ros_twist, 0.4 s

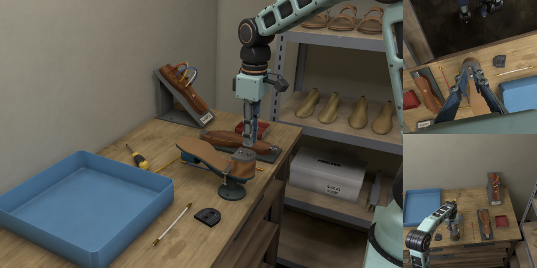R 432 -170 197, -1 0 -100, 0 100 0, 17. Base. Camera 127 677 657, 42 -79 -45, -88 -47 0

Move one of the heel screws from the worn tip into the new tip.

twist: {linear: {x: 0.002, y: -0.002, z: -0.046}, angular: {x: 0.00, y: 0.00, z: 0.00}}
gripper: {position: 0.017}
cmd_vel: {linear: {x: 0.000, y: 0.000}, angular: {z: 0.000}}
